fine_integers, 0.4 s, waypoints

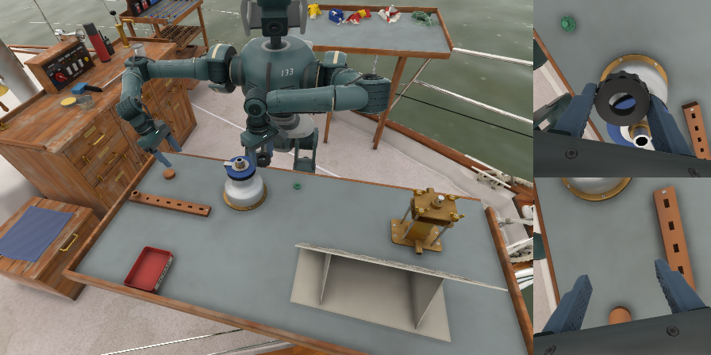R 409 -293 1060, 0 42 -91, 100 0 0, 69. L 392 38 1102, 0 1 -100, 81 -58 -1, 55. Base. Camera 997 249 1724, -63 -21 -75, -26 96 -5
40929,-29298,105980,-19796,-19854,-4327,6929,39240,3756,110176,-27840,-14355,-45,5478,0,0,0

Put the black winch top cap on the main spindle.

40947,-29311,105975,-19794,-19847,-4340,6929,38040,-5154,111982,-26163,-17305,-83,4682,-7,15,0
